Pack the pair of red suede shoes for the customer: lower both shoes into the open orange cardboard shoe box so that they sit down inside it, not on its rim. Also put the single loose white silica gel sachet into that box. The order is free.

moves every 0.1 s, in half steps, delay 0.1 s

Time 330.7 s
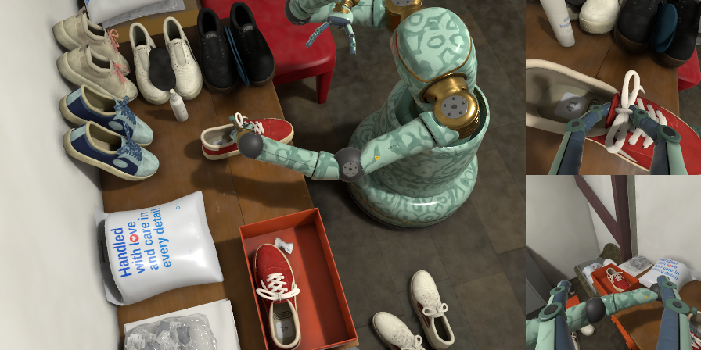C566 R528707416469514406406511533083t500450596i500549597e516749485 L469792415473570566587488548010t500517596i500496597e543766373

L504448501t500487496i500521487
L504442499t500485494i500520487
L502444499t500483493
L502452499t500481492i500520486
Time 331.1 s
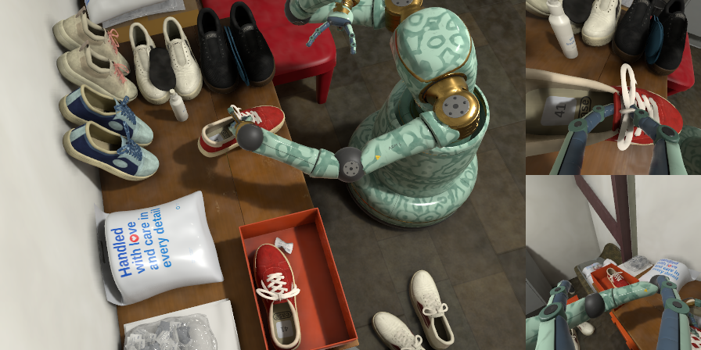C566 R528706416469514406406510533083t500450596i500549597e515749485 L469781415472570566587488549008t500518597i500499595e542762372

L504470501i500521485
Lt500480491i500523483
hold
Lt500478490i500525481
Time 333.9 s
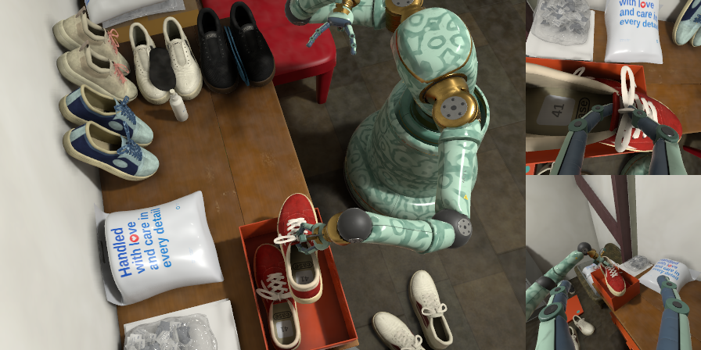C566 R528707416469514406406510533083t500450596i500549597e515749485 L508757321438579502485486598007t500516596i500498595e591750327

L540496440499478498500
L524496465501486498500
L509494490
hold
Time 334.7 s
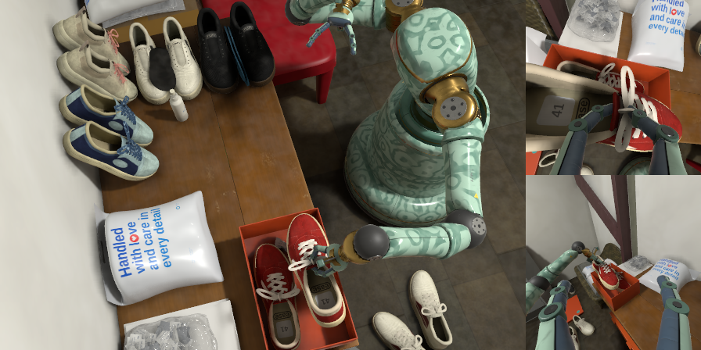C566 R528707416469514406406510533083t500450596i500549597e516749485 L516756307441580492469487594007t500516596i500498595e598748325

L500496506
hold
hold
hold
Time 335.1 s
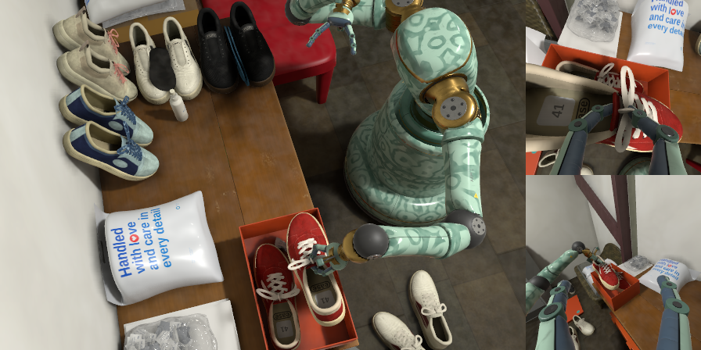C566 R528707416469514406406510533083t500450596i500549597e515749485 L516756308441580492469487594007t500516596i500498595e598748325

L501508502501500502500
L501522502501498502500
L503530505501496502500
L503532505
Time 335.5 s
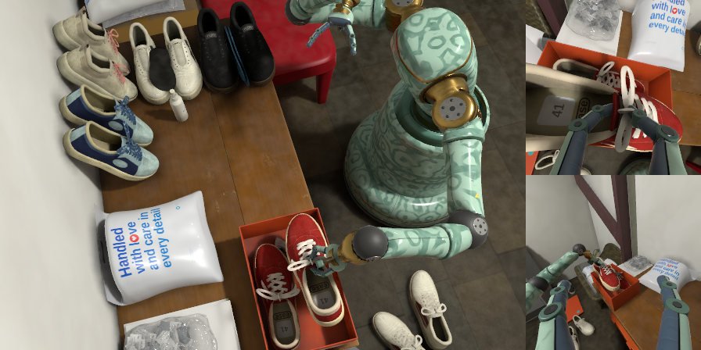C566 R528707416469514406406510533083t500450596i500549597e515749485 L516760308440579492468486594007t500516596i500498595e599749325

L507532506500498500500
L510530509500496500500
L512528511
L510528511502498501500
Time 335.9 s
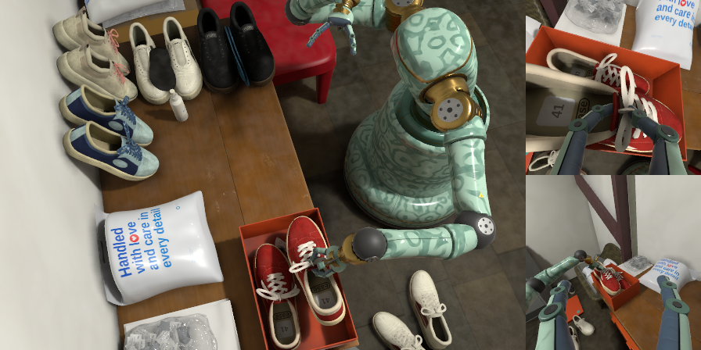C566 R528707416469514406406510533083t500450596i500549597e515749485 L517767309440579491466485593007t500516596i500498595e603749325

L509530506504498501500
L507534504504498501500
L505538503506500502500
L503540503508502502500
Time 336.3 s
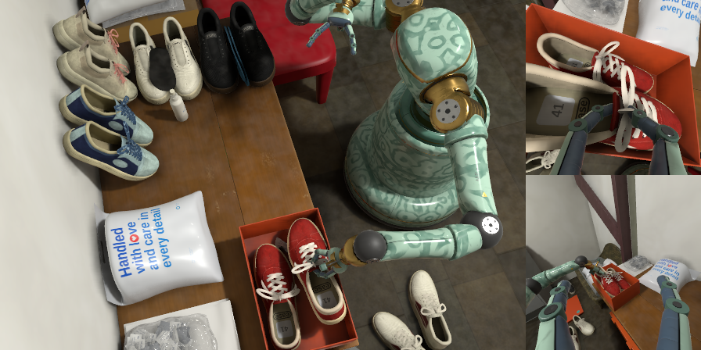C566 R528707416469514406406510533083t500450596i500549597e515749485 L518774310439579491465483592007t500516596i500498595e607749325

L502536499507502504500
L501532496507502504500
L501532496508502502500i500534461
L503530497508502502500
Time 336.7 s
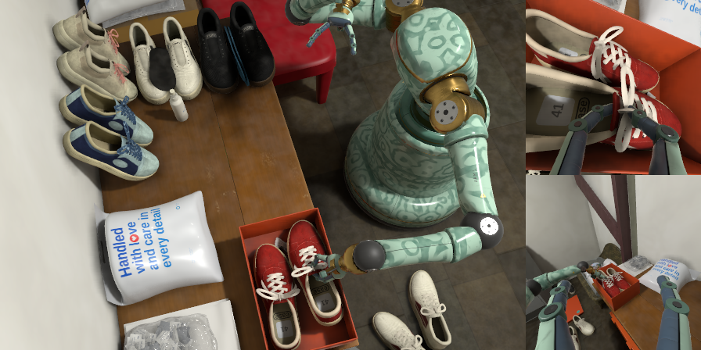C566 R528707416469514406406510533083t500450596i500549597e515749485 L518784310437578497467477591007t500516596i500498595e607750326

L503524497508502502500
L503520497506502502500
L502516499506502502500
L502514499t500475485i500530473
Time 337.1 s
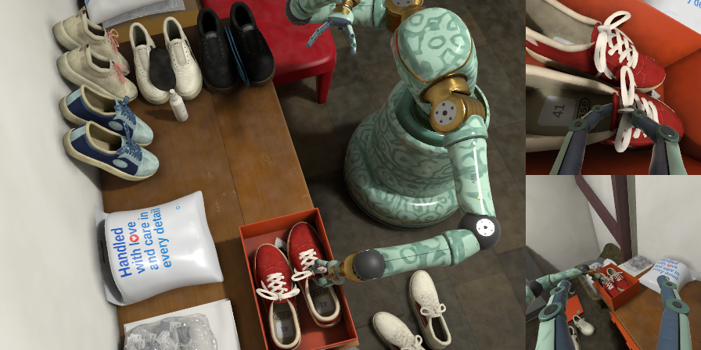C566 R528707416469514406406510533083t500450596i500549597e515749485 L518790309436577502468471591007t500516596i500498595e607752326

L500508500t500490496i500513493
Lt500501500i500499500
Lt500504500i500498499
L501496502t500505500i500497499
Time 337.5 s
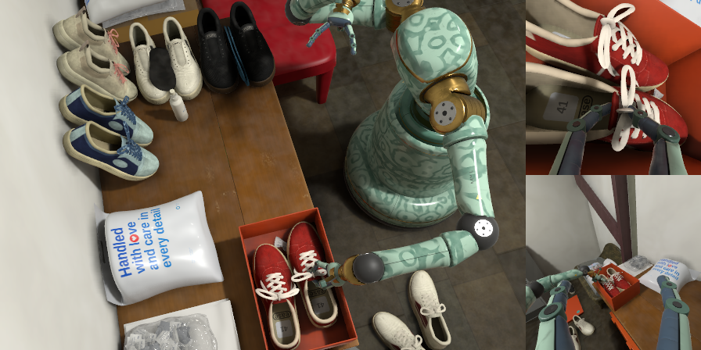C566 R528707416469514406406510533083t500450596i500549597e516749485 L518792308436577503469470590009t500516595i500496597e606753326

Lt500512500i500482499
Lt500512500i500480499
Lt500505501i500485501
Lt500497501i500495501
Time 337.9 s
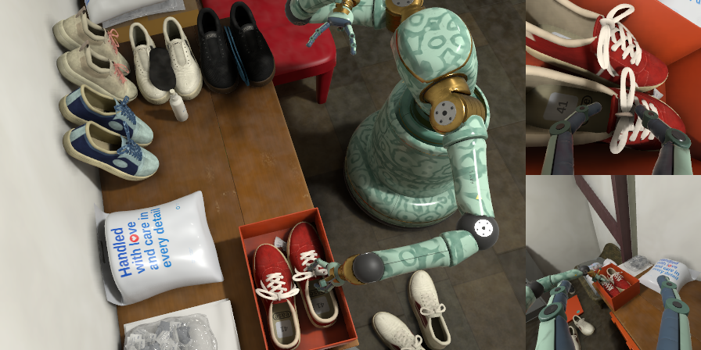C566 R528707416469514406406510533083t500450596i500549597e516749485 L518792309436577503469470590038t500529596i500480596e606753326

Lt500493501
hold
Lt500497500
hold
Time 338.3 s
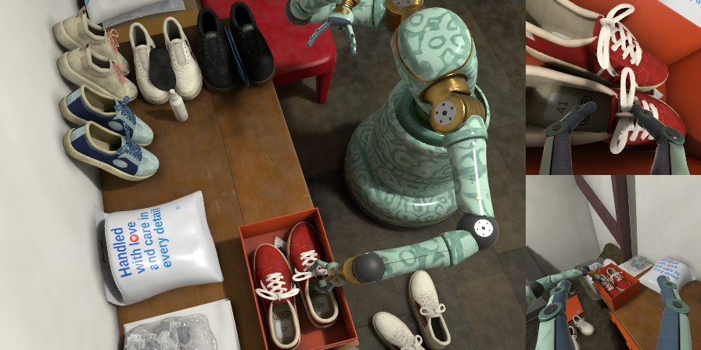C566 R528707416469514406406510533083t500450596i500549597e516749485 L518792309436577503469470590033t500522597i500478597e606753326

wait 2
L506484502
L510466503
L517446506
L524432510t500506500i500494500
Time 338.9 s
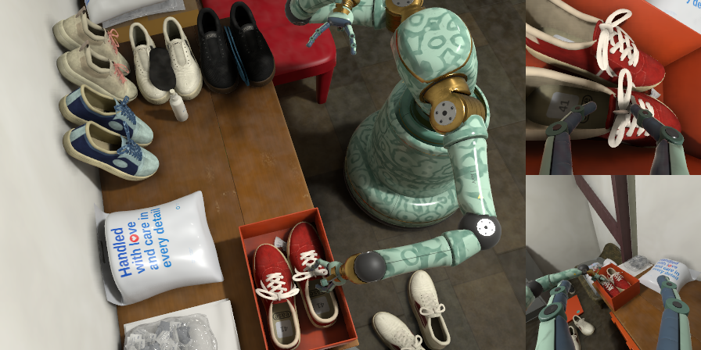C566 R528707416469514406406510533083t500450596i500549597e515749485 L519789309436577503469470590033t500522597i500478597e607751326

L535424524t500518500i500483500
L546426539i500482500
L553430551
L555434558i500494499
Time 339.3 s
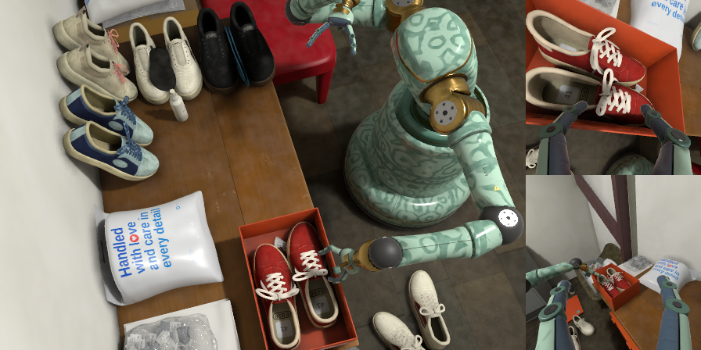C566 R528707416469514406406510533083t500450596i500549597e515749485 L526774313436577503469471590059t500536597i500466598e616740326

L552440555
L544452544
L526472525
hold
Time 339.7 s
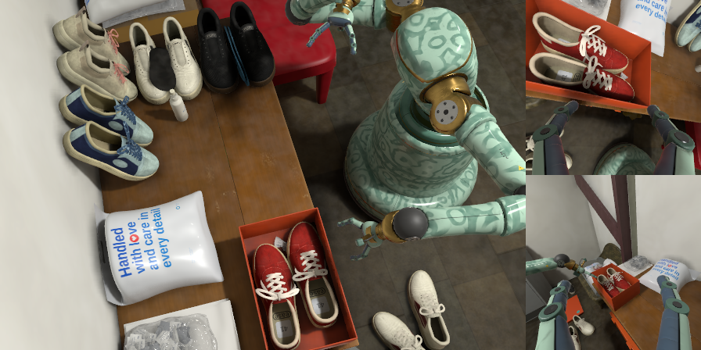C566 R528707416469514406406510533083t500450596i500549597e516749485 L537761325436577503469470590069t500540597i500460597e628725332

L501498502
hold
hold
hold
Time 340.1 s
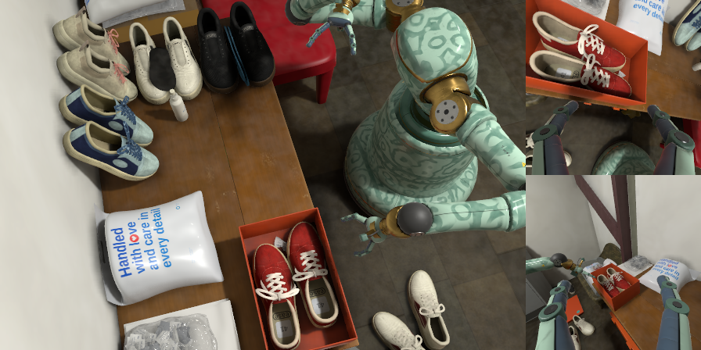C566 R528707416469514406406510533083t500450596i500549597e516749485 L538760326436577503469470590069t500540597i500460597e629724332

hold
hold
hold
hold
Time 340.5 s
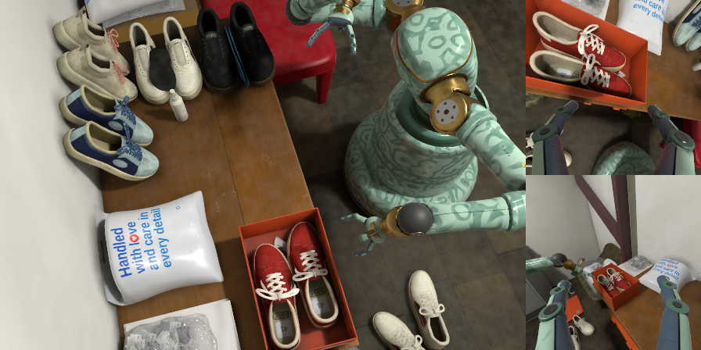C566 R528707416469514406406510533083t500450596i500549597e516749485 L538760326436577503469470590069t500540597i500460597e629724332

done
